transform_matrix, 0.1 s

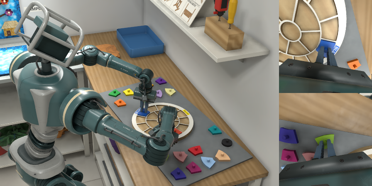R 358 -354 36, -14 -1 -99, -16 99 1, 12. L 510 -67 49, -1 5 -100, -52 85 4, 11. Base. Camera -565 -1196 1179, 57 61 -55, 74 -67 1
right matrix: -0.976 -0.163 -0.143 0.358 -0.162 0.987 -0.015 -0.354 0.143 0.009 -0.990 0.036; gripper: 0.012
left matrix: -0.855 -0.518 -0.006 0.510 -0.518 0.854 0.046 -0.067 -0.019 0.042 -0.999 0.049; gripper: 0.011
base: 0.000 0.000 0.000

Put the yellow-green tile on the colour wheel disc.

right matrix: -0.976 -0.162 -0.142 0.358 -0.162 0.987 -0.014 -0.354 0.142 0.009 -0.990 0.036; gripper: 0.000
left matrix: -0.855 -0.518 0.002 0.509 -0.518 0.855 0.002 -0.066 -0.002 0.001 -1.000 0.046; gripper: 0.000
